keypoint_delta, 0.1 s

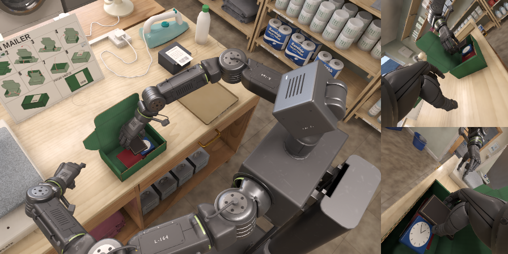R -124 991 591, -2 100 4, -76 1 -66, 54, tips 13 7 105, 18 73 105, 4 73 105, -11 72 102, -23 71 91. L -293 967 434, 0 94 33, -36 31 -88, 40, tips 12 -3 105, 13 -75 105, 5 -37 62, -8 -34 55, -18 -33 50. Base. Camera 1945, 7 83 56, 100 -9 0

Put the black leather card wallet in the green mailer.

R464505474486500492508498511t500519498i500489499m500496500r500497500l500500500 L500500500502498504498501496t500500500i500500500m500500501r500500500l500500500 B500500500
